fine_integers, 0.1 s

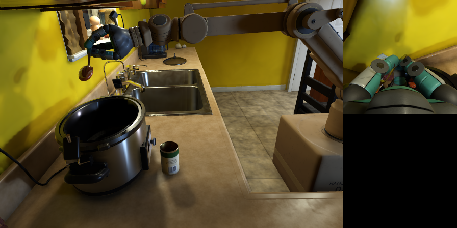R 120 -909 348, 28 -94 -18, -33 8 -94, 0, tips 0 -13 120, 8 5 119, -8 5 119. Camera 794 -643 446, -90 -5 -43, -3 100 -5
11985,-90926,34846,6946,-23083,20087,43,0,-1321,11985,780,450,11874,-833,481,11907

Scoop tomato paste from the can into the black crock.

11938,-90900,34945,6835,-23088,20086,0,0,75,10987,-357,-256,10882,361,-200,10912
